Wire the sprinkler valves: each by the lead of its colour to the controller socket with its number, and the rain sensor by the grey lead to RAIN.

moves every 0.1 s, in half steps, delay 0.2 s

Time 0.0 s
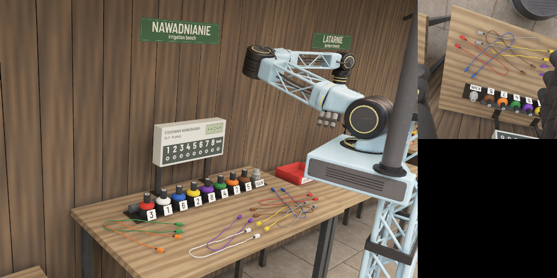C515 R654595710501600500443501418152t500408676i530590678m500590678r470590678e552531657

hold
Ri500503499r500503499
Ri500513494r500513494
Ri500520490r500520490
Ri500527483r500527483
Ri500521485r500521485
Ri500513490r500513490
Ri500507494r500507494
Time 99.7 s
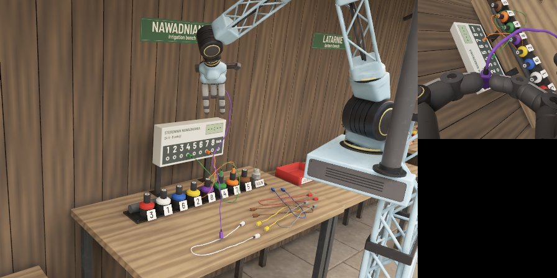C515 R506563638512568572508572431006t500482658i530595677m500512660r470595677e581453547

R465598536501468473500
R486608556502468471500e415562498
R503612572504466468500
R518612580503466465500
R526610584503466465500
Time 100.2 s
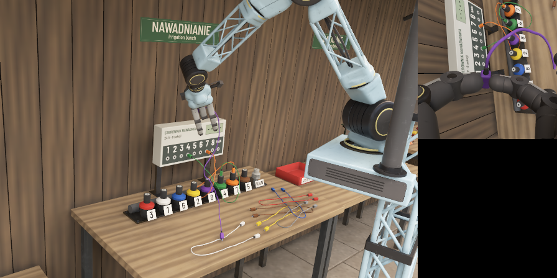C515 R496588647510564576543566439006t500482658i530595677m500512660r470595677e558469546

R529606590502468467500
R529606590502468467500
R527602589502470467500
R527600589504470468500e428594537
R529596590504472468500e438582569
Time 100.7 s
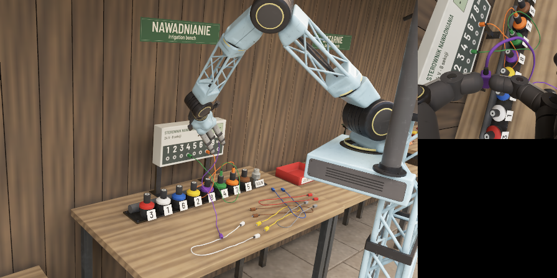C515 R502616669507559581576549457006t500482658i530595677m500512660r470595677e538491551

R531596591504474468500e450570594
R529596590504474471500e451584583
R525596588504476471500e449608557
R524598587504476471500e450624543
R523598589504478471500e457628547
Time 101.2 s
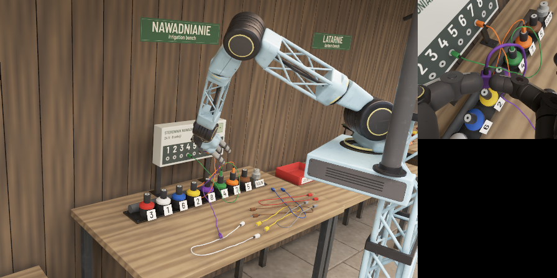C515 R509641692505554584594526478006t500482658i530595677m500512660r470595677e523513570

R523598589505480473500
R515590578503482477500
R506580562503484481500
R492564545502488488500
R487548529502492492500t500519488m500471480
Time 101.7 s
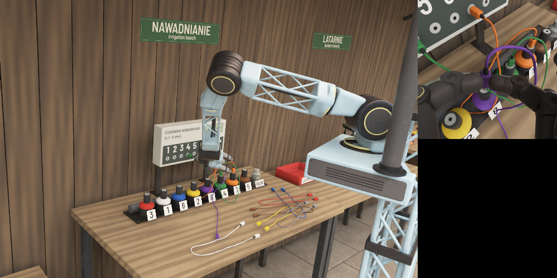C515 R514666713504550587600502495006t500482658i530595677m500512660r470595677e516543582

R490522515
R496506503i500499500m500472480
Rt500516490i500498501m500476484r500497501
Rt500513492i500496502m500481488r500496502
Rt500511494i500496501m500484491r500496501
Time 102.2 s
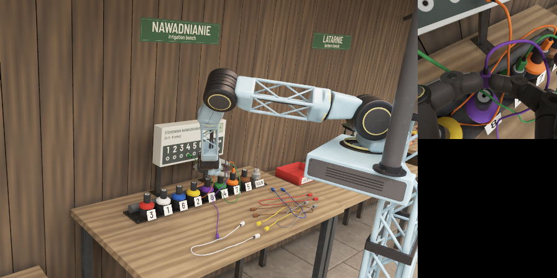C515 R512674718502549587600497499006t500482659i530594677m500512661r470595677e515551585

Ri500499500r500499500
R500498500i500502499r500502499
R499498502
hold
hold
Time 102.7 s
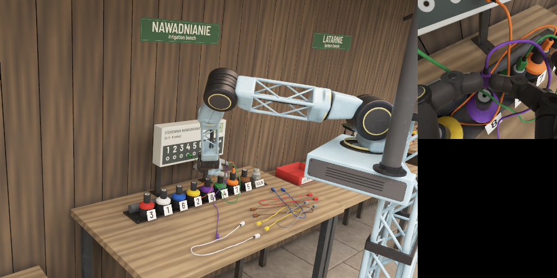C515 R512674718502549587600497499006t500483659i530592677m500512661r470592677e515551585

Ri500502499r500502499
hold
R501498498
R511494488490504502500
R524488472480506503500
R536484462469510506500t500511493m500483490
R542486459462514507500t500513492m500480488
R538490466460516506500t500515491m500477485
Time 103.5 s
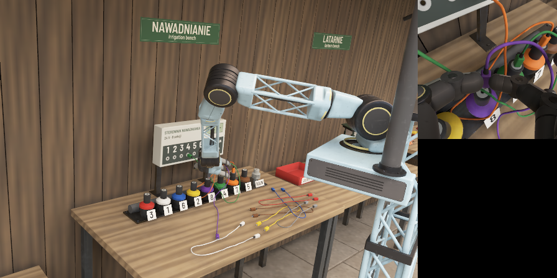C515 R515672714503556583600498497006t500483659i530594676m500512661r470594676e516540587

R533496468463514505500t500517489m500475483e502478476
R529500470466512504500t500519488m500472480e491516450
R532502465463514505500e493514467
R542512459451522510500e503494511
R556526450439532513500t500517489i500499500m500475482r500499500e514476562
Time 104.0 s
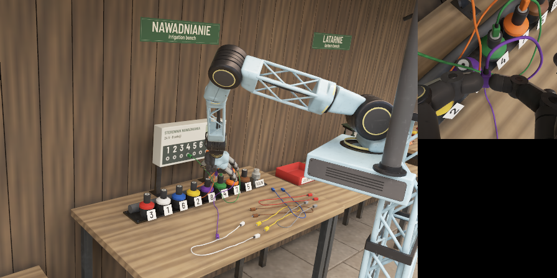C515 R523671705508579561599501485005t500483659i530594676m500512661r470594676e518532584

R562546447432538513500t500518488m500472480e521486602
R558558447432540513500t500520486m500470477e527498628
R554570449435540515500i500501500r500501500
R549574456441538516500
R547578459450536517500
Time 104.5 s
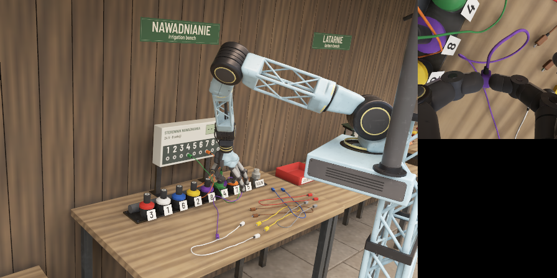C515 R536682691509599511590497458005t500483659i530593677m500512661r470593676e523530607

R534580470458532516500
R513578493464530517500
R498574512472526514500
R490568519480518512500
R491556513489512508500
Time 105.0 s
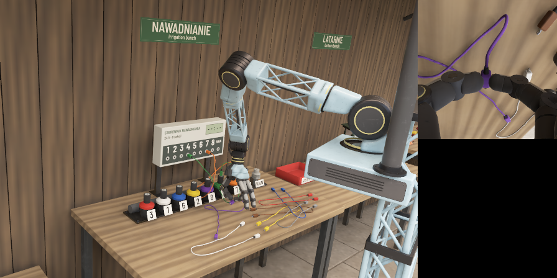C515 R543700683494596474576488436005t500483659i530595676m500512661r470595676e533543636

R494538506495506504500
R501522503t500519487m500471479
Rt500518488i500499500m500473481r500499500
Rt500515491i500496501m500478486r500496501
Rt500511493i500496502m500483490r500496502
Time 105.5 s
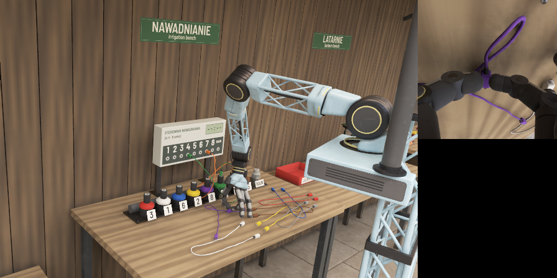C515 R542711685487594467572486432005t500483659i530594676m500512661r470594676e536552643

Ri500499501m500484490r500499501
R498500499i500501500r500501500
R493498487500492500500
R485496474500482500500i500502499r500502499
R478498461500476500500
R476502460500476500500i500502499m500483489r500502499
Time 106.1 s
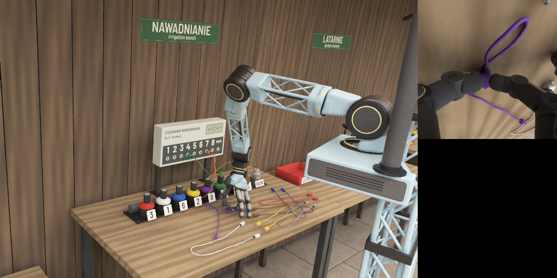C515 R541711684488594467574486434005t500483659i530592678m500512661r470592678e535551641

R486504472500484500500m500484490
R495504488500492500500
hold
hold
Rt500510494m500485491
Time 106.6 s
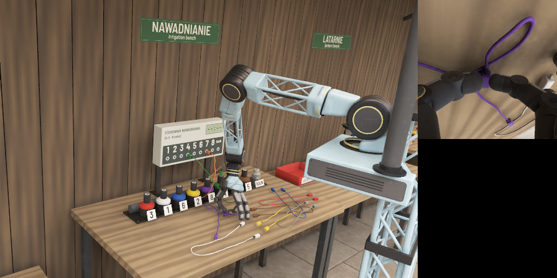C515 R537711677493594466583486445006t500483659i530594677m500512661r470594677e532551636

Rt500504498m500493497
Rt500499500m500500501
Rm500501500
Rt500499500
Rt500498500m500502499
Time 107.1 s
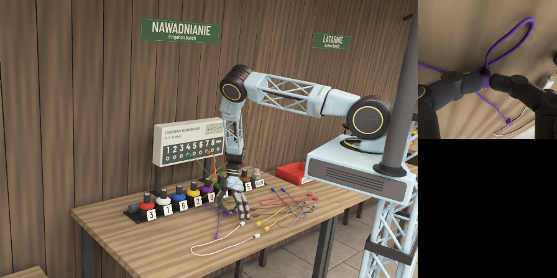C515 R537711677493594466583486445006t500482659i530594677m500512662r470594677e532551636

Rt500497500m500503500
Rt500494500i500507497m500508500r500507497
Rt500492499i500517491m500509499r500517491
Ri500519489m500508499r500517491
Rt500497499i500516489m500504499r500516489
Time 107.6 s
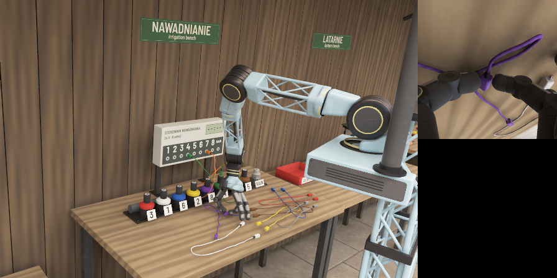C515 R537711677493594466583486445019t500477659i530602673m500519661r470602673e532552636

Ri500514490r500513490
Ri500510492r500511491
Ri500507494r500508494
hold
hold
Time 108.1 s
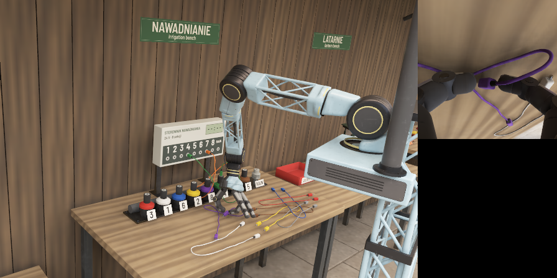C515 R537711677493594466583486445026t500474657i530623659m500523660r470623659e532552636

hold
R500496500
R500492500
R500490500494500508500
R500492500487502516500
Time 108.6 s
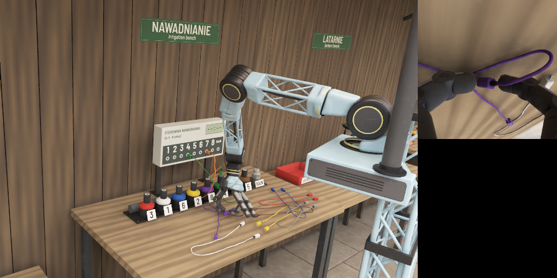C515 R537711677493594466583486445026t500474658i530624657m500523660r470624657e532551636

R503492504482504522500
R504492502482504522500
R502492501487502516500
hold
R498500499498500504500
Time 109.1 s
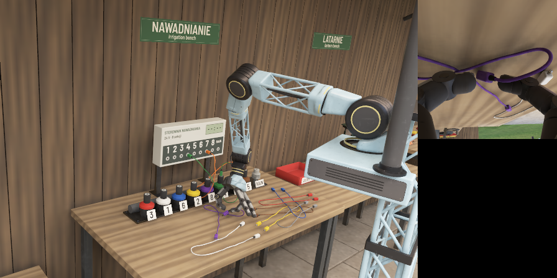C515 R538708677479587455583491445026t500474658i530624657m500523660r470624657e541550648

hold
hold
hold
hold
R491494475497498501500
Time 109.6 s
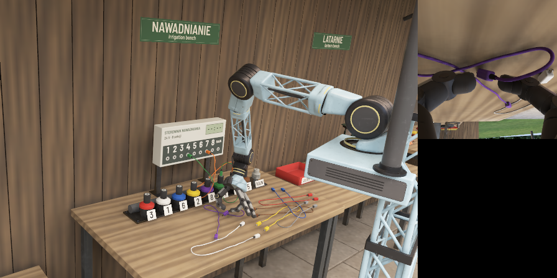C515 R537709677478586454583492445026t500474658i530624657m500523660r470624657e541551649

R482490452496500500500
R477486438495506497500
R482488440496516495500
R489490458498530492500
R494492472502544488500
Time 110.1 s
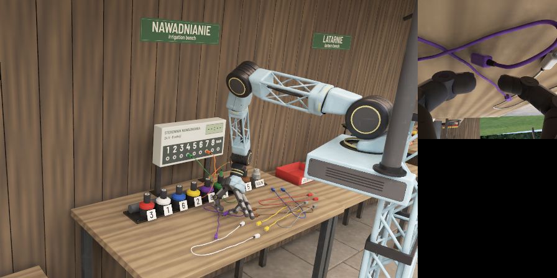C515 R534706667477585453580489441026t500474658i530624657m500523660r470624657e538546645

R496494478504554484500
R495494475505560482500
R495494475504566480500e480466457
R494494474505572478500e480462453
R494494472505576478500e481460451
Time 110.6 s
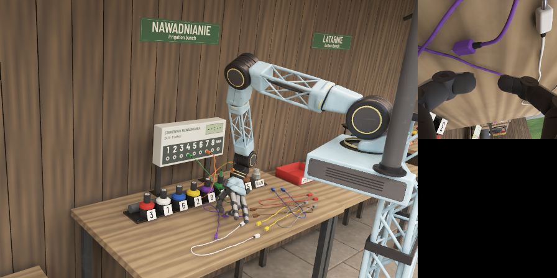C515 R532705660470590468542483411026t500474658i530624657m500523660r470624657e535538638

R494492472504578480500
R494492472506578480500
R494494474506578480500
R493494471505578482500
R493494476506580485500r500500499
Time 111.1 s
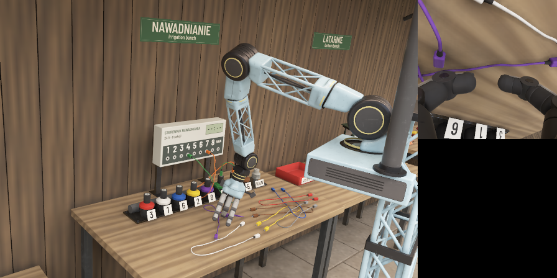C515 R531704654473596492473485405026t500474658i530624657m500523660r470624657e531528626

R493494476505580487500
R494494474504578488500r500501499
R493494476506578489500
R493496476505578491500
R492496477506580494500
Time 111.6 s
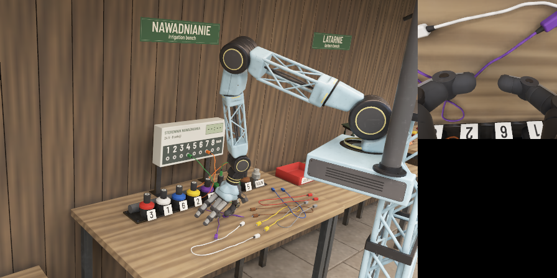C515 R529702649486598511417494445026t500474658i530625657m500523660r470625656e528522615

R492494480506580494500
R492494480505580496500
R493494478505580496500
R495496479505580496500
R492496480504580497500
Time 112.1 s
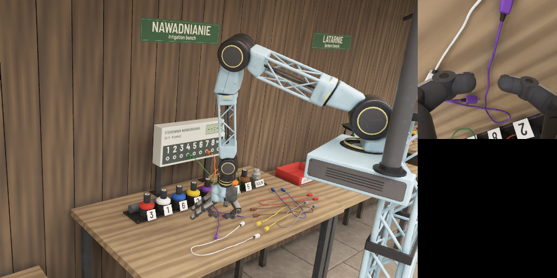C515 R528701643502598519401499514026t500474658i530625657m500523660r470625657e526520606

R494498481504580497500
R493498483503580499500
R493496483501578498500
R492496485501580498500
R495496484502580496500
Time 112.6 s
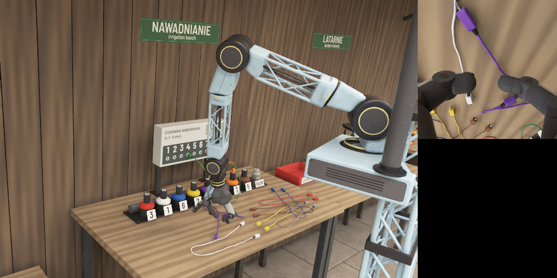C515 R527700638516598515434499575026t500474658i530625657m500523660r470625657e524520601

R495498484500580496500
R495498484497580496500
R496498486497580496500e506506528
R496500486497580496500
R496500482497578494500
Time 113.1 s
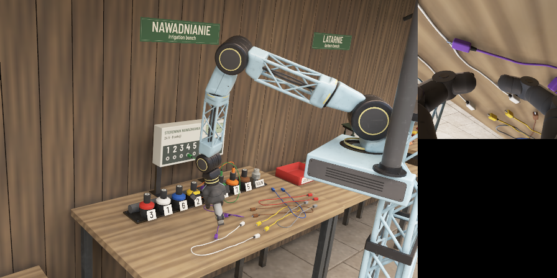C515 R526700634525597499500501600026t500474658i530625657m500523660r470625657e524522603

R496502482495580493500
R497502485493580492500
R499504486491580491500
R497504485490578490500
R497508485488576489500
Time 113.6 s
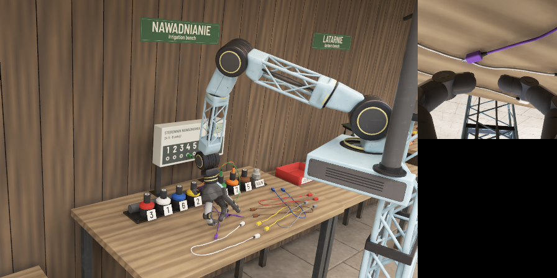C515 R525700629523595478565502576026t500474658i530625657m500523660r470625657e525525610

R498512487488576489500
R500518491488570489500
R502518496488564489500
R501518498490554490500
R503518499491548491500
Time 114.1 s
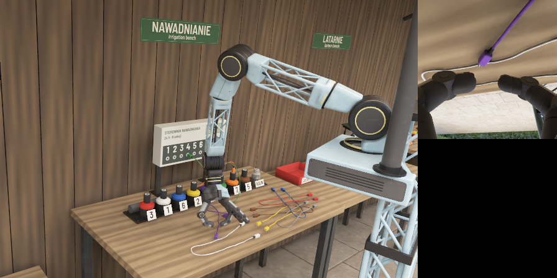C515 R524703626512590457598498522026t500474658i530625657m500523660r470625657e528531622

R502522501492538494500
R502524501494528494500
R502518501495514497500
hold
hold
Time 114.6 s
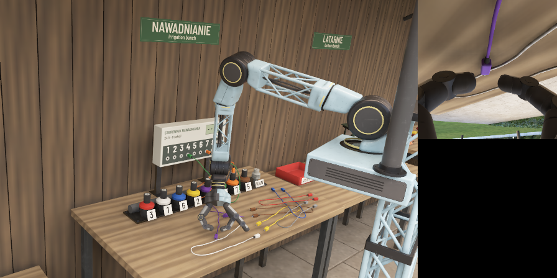C515 R524708626503586449599492492026t500474658i530625657m500523660r470625657e531537630

hold
R502514501502506501500
R504526502502512501500
R505526503
R501516503
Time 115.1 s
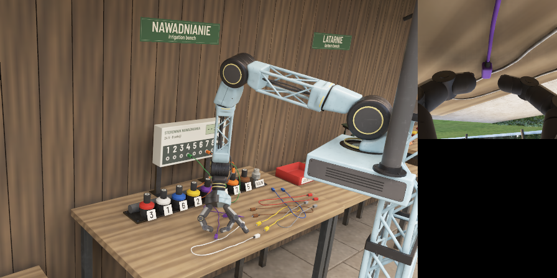C515 R524711626501586450599492488026t500474658i530625657m500523660r470625657e532539632

R499508502
hold
hold
hold
hold
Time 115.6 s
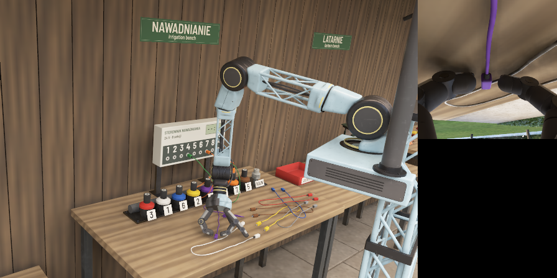C515 R525713626500586450599493487026t500474658i530625657m500523660r470625657e532541633

Rt500504500m500497500
Rt500505500m500495500
hold
Rt500504500m500495500
Rm500495500
Rt500503500m500495500
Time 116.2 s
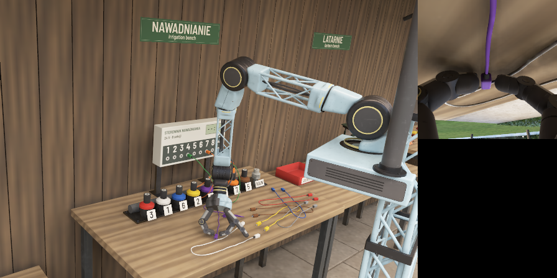C515 R525713626500586450599493487016t500479658i530625657m500518660r470625657e532541633

Rt500504500m500495500
Rt500499500m500499500
Rt500505496i500497503m500490494r500497503
Rt500512492i500493506m500480486r500493506
Rt500517489i500493506m500474481r500493506
Ri500492506m500475483r500492506
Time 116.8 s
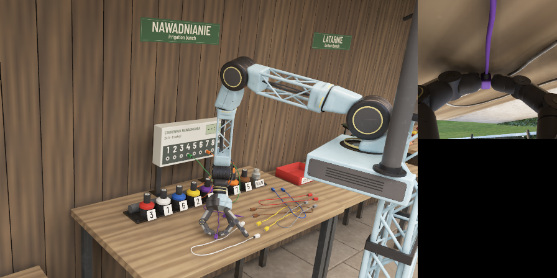C515 R525713626500586450599493487008t500481657i530623658m500513659r470624658e532541633

R500494500t500517491i500492506m500474484r500492506
R498488499i500492506r500492506
R498474499i500492506m500474483r500492505
R500460500t500517490i500492505r500492505
R502462501i500492505r500492505
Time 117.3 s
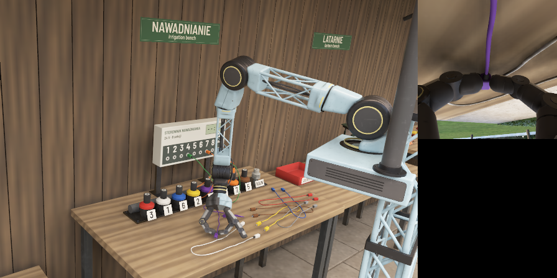C515 R524712626500586450599492487007t500482657i530614665m500513659r470611668e532539633

R503478499i500492505r500492505
Ri500492505
Ri500492505
hold
R500500500
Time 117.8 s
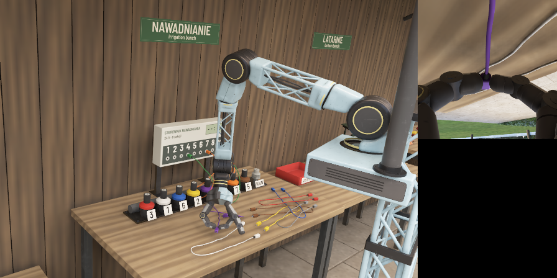C515 R525706626500587450599493487007t500482657i530602673m500513659r470600675e533534632

hold
hold
R500502500
hold
hold
hold
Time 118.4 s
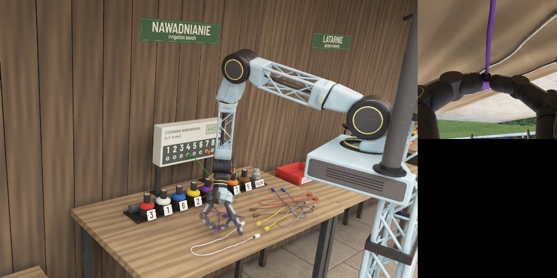C515 R525706626500586450599492487007t500482657i530598676m500513659r470599675e533534632

hold
R499472502504500502500e500472487
R500444509505500503500
R497424535513500505500
R496424566519498508500
R492426596528498508500
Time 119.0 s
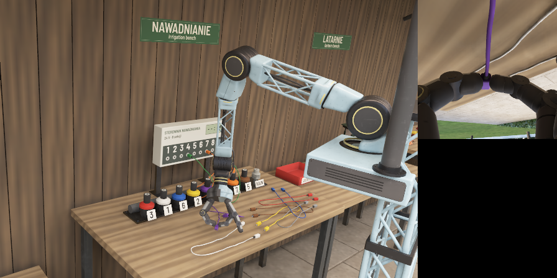C515 R524699627498588452599494486007t500482657i530598676m500513659r470599675e534525630

R491430611535498507500
R488436616542496506500
R489442619550494504500
R490448621558496502500
R488452620564496500500
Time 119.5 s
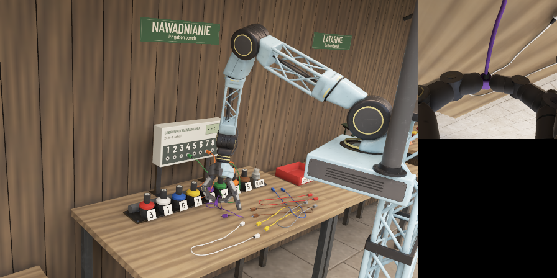C515 R522682653493597478599505489007t500482657i530598676m500513659r470599675e540506625

R489460614565496496500
R488466607566496495500
R488474607568498491500
R487478609571498490500
R486484606571500490500
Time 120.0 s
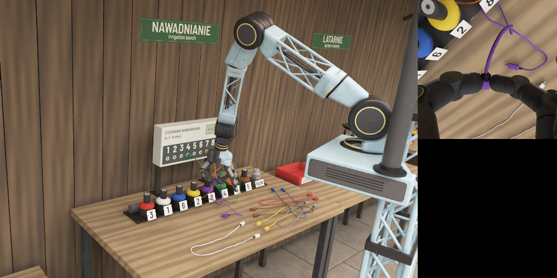C515 R519671684494595530600508496007t500482657i530598676m500513659r470599675e538501615

R485490601566500490500
R486500590558500490500
R484510582552500492500
R481526565544500494500
R480542546532500495500
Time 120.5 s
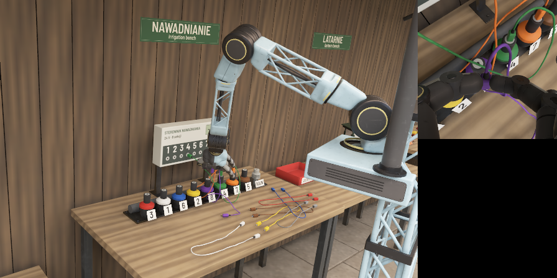C515 R516667710500567574600500499007t500482657i530598676m500513659r470599675e526520607

R484538526521500495500
R493522510t500518489i500501499m500472481
R500508500504500500500
R501502498
Ri500498501
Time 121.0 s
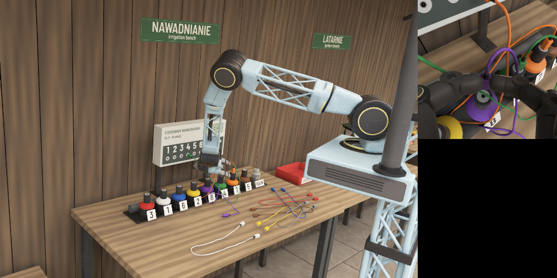C515 R513673719503551586600497499007t500482657i530598675m500513659r470599675e521536605

hold
hold
R503502506
R507504513499500502500
R509512514
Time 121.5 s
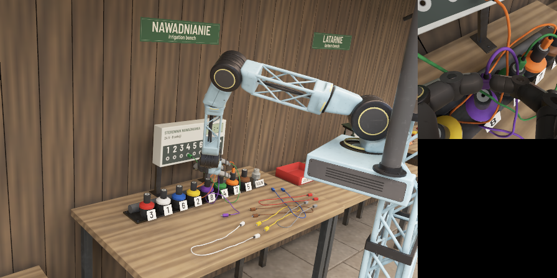C515 R513673718503551586600497499007t500482657i530596676m500513659r470599675e521537605

R505524507
R498526495
R492516482
R487502473
R486498470
